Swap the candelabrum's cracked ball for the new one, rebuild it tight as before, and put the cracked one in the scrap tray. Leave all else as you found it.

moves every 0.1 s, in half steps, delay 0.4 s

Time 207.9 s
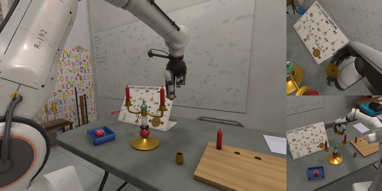C510 R533528441501600500515500599046t521532677i534599678m509599677r485560580l469559572e466448330

R420504449
R436514451
R459522465
R482524482
R497514494
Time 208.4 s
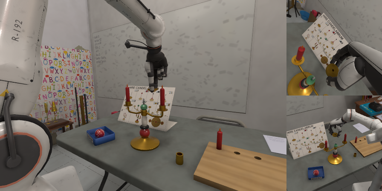C510 R506522436501600500516500599046t521532677i534599678m509599677r485560580l469559572e452442316

hold
hold
hold
hold
hold
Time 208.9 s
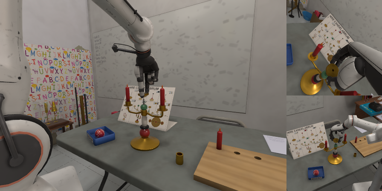C510 R501527431500600500516500599046t521532677i534599678m509599677r485560580l469559572e449441311

R500500496
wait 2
R501496498
hold
R501498498
R501502498
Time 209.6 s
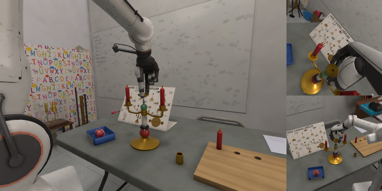C510 R501527431500600500516500599046t521532677i534599678m509599677r485560580l469559572e449441311

R500506500
R501508498
R501508498
R501508498t504526494r500501499
R501508498
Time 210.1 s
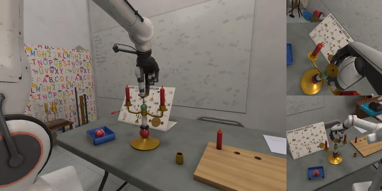C510 R501528431500600500516500599046t521532677i534599678m509599677r485560580l469559572e449441312

R499508497
R499508497
R501508498
R501508498
R499508497
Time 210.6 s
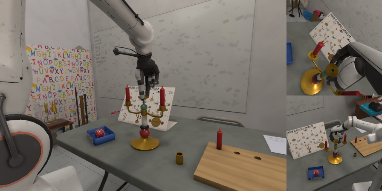C510 R501531431500600500516500599046t523532677i534599678m509599677r486561579l469559572e449441312

R499508497
R499508497
R501508498t501526494
R501508498
R499506497
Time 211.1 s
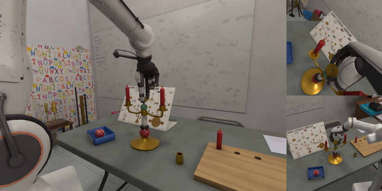C510 R501534431500600500516500599046t523532677i534599678m509599677r486561579l469559572e450441313

R499506497
R501506498
R501504498
hold
hold
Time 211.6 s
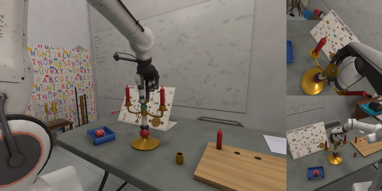C510 R501536431500600500516500599046t522532677i534599678m509599677r486561579l469559572e450442314

R501498498
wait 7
R499502497500496500500t501518496i499490498m500493498
Rt500505499i500497499m500498499
R501502498502498501500t500499500i500501500m500501500
Rt500499500i500502500m500501500r501500500l499500500
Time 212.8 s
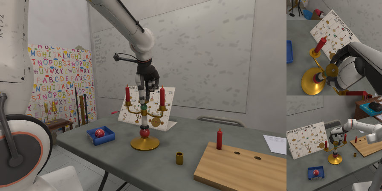C510 R501536431500600500516500599046t522532677i534599678m509599677r486561579l469559572e450442314

R500502496500502500500t500499500i500502500m500502500
R499496497500504500500t500499500i500502500m500502500
R499478497m500502500r499500500l501500500
R500460496t500499500m500501500
R498452490
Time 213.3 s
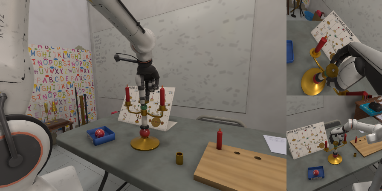C510 R501537431500600500515500599051t522529677i534601678m509601677r487561579l468559572e450442314

R495454479t500501500i500501500r500500504l500500504
R490452454t499501500r500498505l501499505
R487450430m500501500r500497510l502497509
R495448419i499500500l501498505
R509446414r500500505
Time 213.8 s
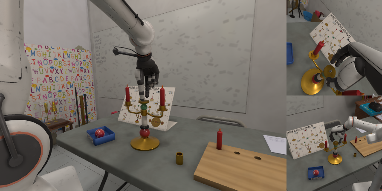C510 R500527429500600501516499599053t522528677i534602678m509602677r486561580l468559573e448441310

R534450418497502501500r500500503l500500502
R556458428r500500503
R576474441496502503500l501500502
R587496455r500499502l501500502
R592522462496502500500
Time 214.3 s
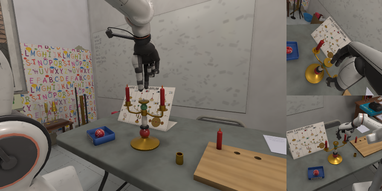C510 R504513407501600502517498599053t521529677i533603678m509603678r486558591l469557581e437441295

R583546467l500499501
R571568467498502499500l500499501
R556584471500504500500
R541594474
R528594476499502497500l501500500
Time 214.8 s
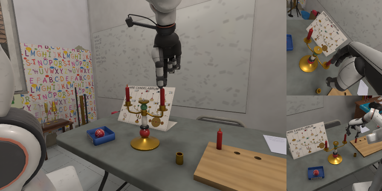C510 R526517396500600500518500598053t521529677i533603678m509603678r486557594l469556584e441441301

R520600479499502497500
R515600485501504498500
R510602489
R506602489
R504598493499502497500
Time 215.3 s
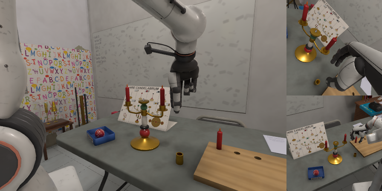C510 R535540390499600500520500598053t521529677i533603678m509603678r486557594l470556584e450441307

R501594494
R500570496501502498500
R499546497
R498522499
R498506499
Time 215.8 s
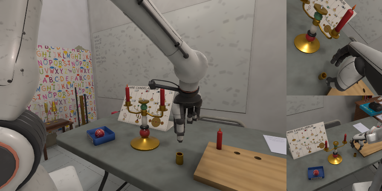C510 R537569388499600499522501598053t521529677i533603678m509603678r486557594l470556584e462443314

hold
hold
hold
hold
hold
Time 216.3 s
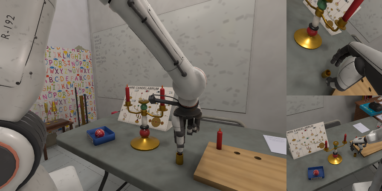C510 R537574388500600500523500597053t521529677i533603678m509603678r486557594l470556584e466444315

R497500501
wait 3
R501508498t500505500i500495500m500496500
R499520497
R499532497t500505500i500495500m500496500
R499538497t500504500i500495500m500496500
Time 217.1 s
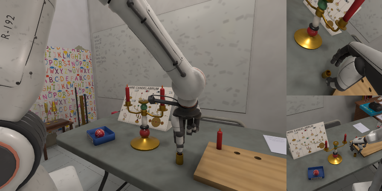C510 R537574388500600500523500597053t521529677i533603678m509603678r486557594l470556584e465444315

R499540497t500504500i500495500m500496500
R499536497t500504500i500495500m500496500
R499528497t500504500i500495500m500496500
R498518499t500504500i500495500m500496501
Rt500505500i500494500m500496501
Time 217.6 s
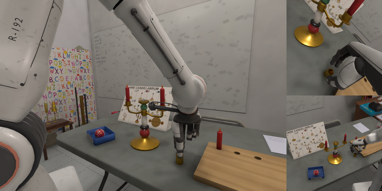C510 R537582388500600500523500597040t522536677i533596678m509597678r486557594l470556584e471446318

Rt500505500i500494500m500495500
Rt500505500i500494500m500494500
Rt500499500i500499500m500494500
Ri500500499m500494499
Rt500507498i500496498m500499498r500500499
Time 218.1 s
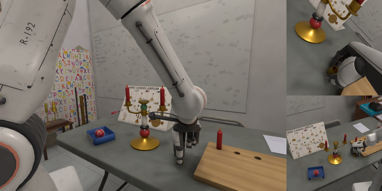C510 R537588387500600500523500597025t522542677i533587678m509590678r486557594l470556584e474448320

Rt501513497i499494498m500499498r500500496l500500497
Rt500510498i500496499m500500499l501500496
Rt501509498i499495499m500498499r500500496
Rt501509498i499494499m500497499r500500496l501501496
R500496500t501510498m500496499r500500496
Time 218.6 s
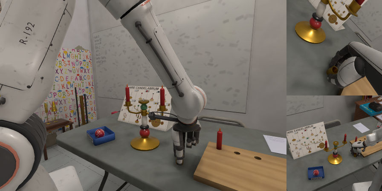C510 R537587387500600500523500597022t521542677i534585678m509586678r486557593l470556584e474448320

R501478498r500501496l501501497
R499454497i499493498r500501496l500501497
R499430497r500501496l500501497
R498418499t502512497m500496498r499501496l500501497
R500412500t502513496i498492497m500495498l500501497
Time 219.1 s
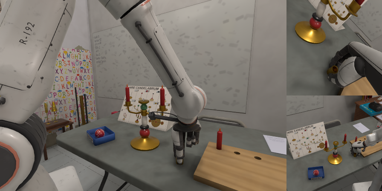C510 R537587388500600500523500597021t521544677i534585679m509587678r486557587l470557578e473447319

R500408500t503514496r499502498
R501406498499494502500r500502498l500501498
R498406499499486502500l500501499
R495404506499472502500r500502499
R489398512499454502500
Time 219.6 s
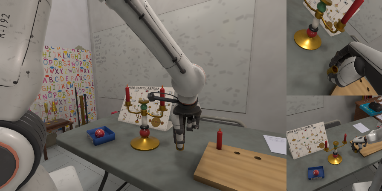C510 R537564388501600501523499597020t521544677i534585678m509587678r486558581l469559573e460443312

R482406518499444502500
R475418521499440502500
R466430525498440504500
R460440524498442504500
R453448525498440504500
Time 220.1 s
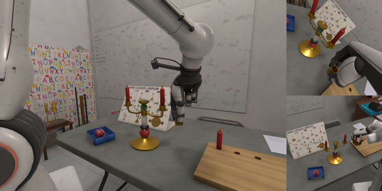C510 R535540389501600501497499600020t521544677i534585678m509587678r486561580l469560572e456442310

R447454524500440504500
R442462524499442506500
R439466522498442504500
R435474525498442504500
R430480531498440504500
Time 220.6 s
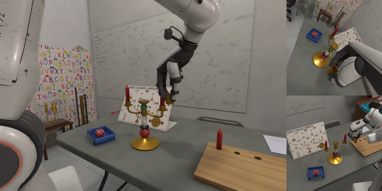C510 R523522397502600501439501579020t521544677i534585678m509587678r486561580l469560572e462443316

R431490545498442504500
R436496561498442504500
R457508579498448504500
R477518592498458504500
R497528591498474504500t503513497i498491497
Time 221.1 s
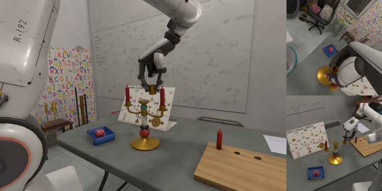C510 R505516405502600501406501534020t522544677i534585678m509587678r486561580l469560572e465446325

R509532577
R510532546
R506528519
R502516505
hold
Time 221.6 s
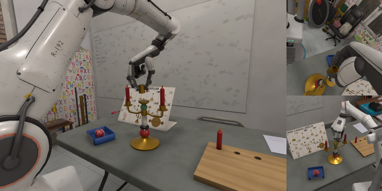C510 R500520426500600499400500503020t522544677i534585678m509587678r486561580l469560572e475459348

hold
hold
hold
hold
hold
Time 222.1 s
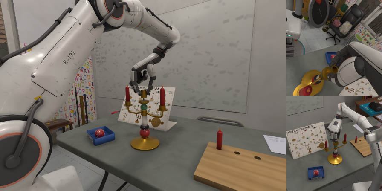C510 R501525431500600499400500504021t522544677i534585678m509586678r486561580l469560572e476461350

hold
R500496496
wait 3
R499500497
R498504499
R497508501
R498508499
R499506497
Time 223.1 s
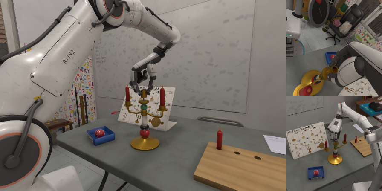C510 R501525430500600500400500504021t522544677i534585678m509586678r486561580l469560572e476461350

R499506497
R499506497t502513497i498490497m500497499
R499508497
R499506497
R499498497
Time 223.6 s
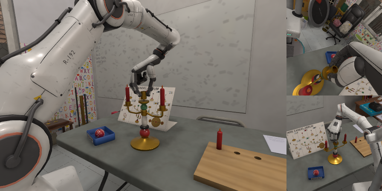C510 R501527431500600500400500504020t522544677i534585678m509586678r486561580l469560572e476461350

hold
hold
hold
hold
hold
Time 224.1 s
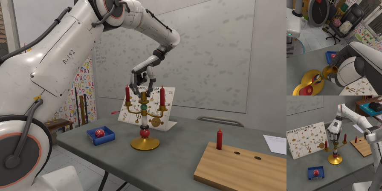C510 R501528431500600500400500504021t522543677i534584678m509586677r486561580l469560572e476461350

R499500497500524500500
R499500497501550498500
R500500496503570499500
R502500496503582499500
R501500498503588499500
R500500496504586497500
R500500496505584496500
R500500496505582496500
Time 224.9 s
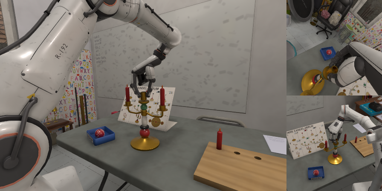C510 R501528431500600499410500543020t522543677i534584678m509586677r486561580l469560572e470452338

R502500496504574497500
R502500496504568497500
R500500496502560496500
R500500496500556496500
R501500498500552496500
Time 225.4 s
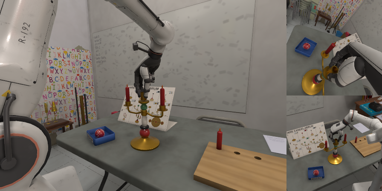C510 R501528431499600499468501595020t521543677i534584678m509586677r486561580l469560572e456443320

R502502496500550496500
R502502496500546496500
R502500496500546496500
R502500496499546497500
R502502496499546497500
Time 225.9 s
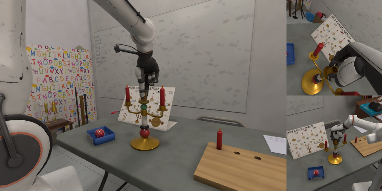C510 R501528431499600500522501598021t522544677i534584678m509586678r486561580l469560572e448441311

R502500496499546497500
R502500496499550497500
R502500496499558497500
R504500497499562497500
R504500497498572499500
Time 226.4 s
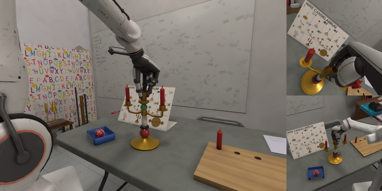C510 R501528431499600501562500579021t522544677i534584678m509586678r486561580l469560572e446441309

R502500496496586498500
R502500496496592498500m499498500
R501500498498594499500
R502500496497594501500
R501500498497594501500
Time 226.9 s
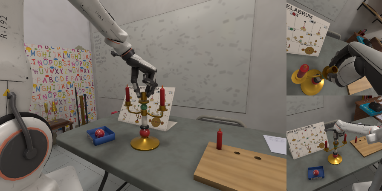C510 R501528431499600502596500529021t522543677i534584678m509586678r486561580l469560572e448442320

R501500498496590503500
R499500497496584503500
R499500497496578503500
R499500497499572502500
R499500497499564502500
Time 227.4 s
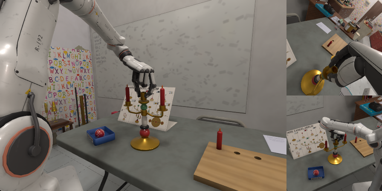C510 R501528431501600502582500443021t521543677i534584678m508586678r486561580l469560572e452452346

R499500497498550504500
R499502497500526504500
R499502497501508503500
hold
hold
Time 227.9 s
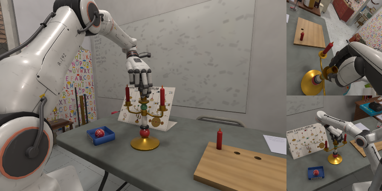C510 R501528431502600500528499404020t521543677i534584678m508586678r486561580l469560572e460465362

R499502497501494503500t502510498i499493498m500499500
R499502497501492503500t501503500i500498500
R497502496499492502500t500499500i500501500m500501500
R496502498500492500500t500499500i500501500m500502500
R499502497502482501500t500498500i500502500m500503500
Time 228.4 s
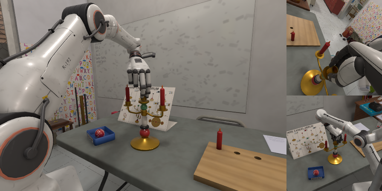C510 R501528431501600500521500402020t521544677i534584678m508586678r486561580l469560572e461465363

R499500497501468503500t500498500i500502500m500503500
R499496497501448503500t500495499i499508499m500506499r500499502l500499502
R499496497502432501500t500494499i499509500m500506500l501498505
R499494497504422502500t500498499i500507500r500497509l502496506
R499494497503414504500m501502500r500498506l501498507
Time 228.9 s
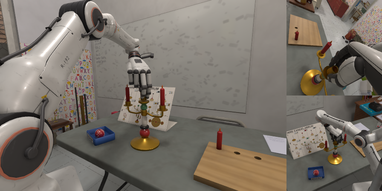C510 R501529431500600500537500407026t521540678i534587679m508589678r486561580l469560572e459462360

R499494497501410503500
R499494497501404503500t500501500r500500503l500500504
R499494497503404504500
R499496497503400504500r500500503l500500503
R499496497503400504500r500500503l501500502
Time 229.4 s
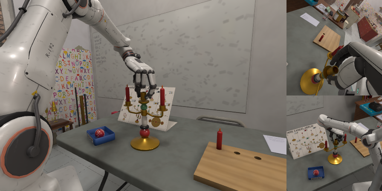C510 R501529431497600499591503458037t521537676i534595678m509595678r486558588l469556580e451449341

R499496497501412503500r500500503
R501494498502426501500
R501496498504432502500r500499502
R500496496501438503500
R500496496501442503500
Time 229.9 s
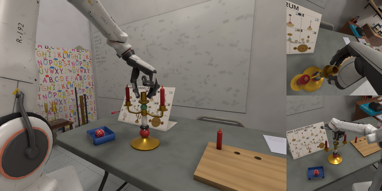C510 R501529431496600493589507546037t521537676i534595678m509595678r486558592l470556584e448442318

R501496498501444503500
R501496498502448501500
R499498497502446501500
R499498497501446503500
R501498498499446502500
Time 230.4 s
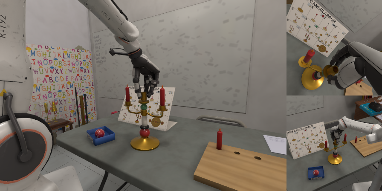C510 R501529431499600491548508587037t521537676i534595678m509595678r486557594l470556584e448441313

R501496498499442502500
R499498497499438502500
R499498497499436502500
R497498496499430502500
R497498496499426502500
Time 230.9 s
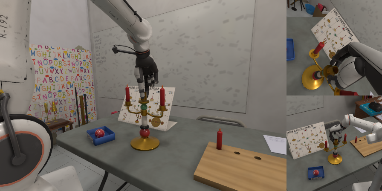C510 R501529431505599491498510600037t521537676i534595678m509595678r486557594l470556584e452442317

R500498496497420501500
R500498496497418501500
R498498495497416501500
R498498495496412500500
R500498496496414500500
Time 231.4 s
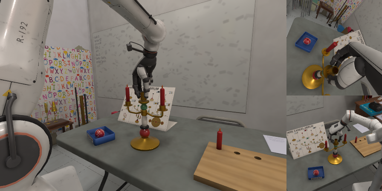C510 R500529431512599495437511576037t521537676i534595678m509595678r486557594l470556584e461446328

R500498496497428501500
R500498496497446501500
R499498497497474501500
hold
hold
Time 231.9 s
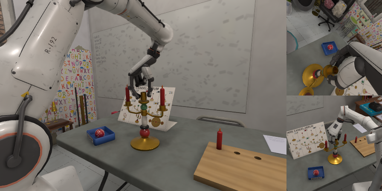C510 R501529431515599505402514515037t521537676i534595678m509595678r486557594l470556584e469454342

hold
R499498497500504500500t500504500i500495500m500496500
R499498497500508500500i500494500m500495500
Rt500504500i500494500m500495500
R499496497500504500500t500504500i500494500m500495500
